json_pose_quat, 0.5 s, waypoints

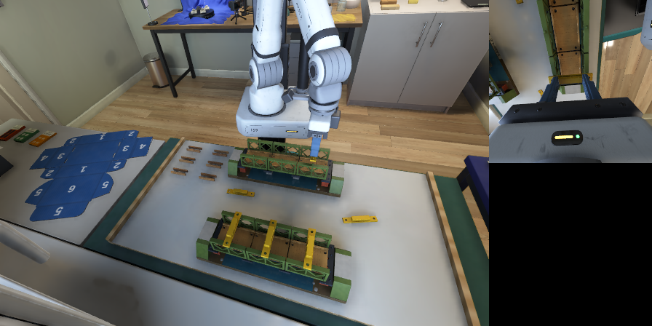R 422 181 153, 0 0 -100, -99 14 0, 46. Camera 926 112 599, -67 -19 -72, -18 98 -10
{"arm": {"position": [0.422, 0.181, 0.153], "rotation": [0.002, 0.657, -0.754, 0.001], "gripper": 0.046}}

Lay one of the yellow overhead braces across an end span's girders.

{"arm": {"position": [0.422, 0.183, 0.135], "rotation": [-0.005, 0.661, -0.751, -0.005], "gripper": 0.038}}
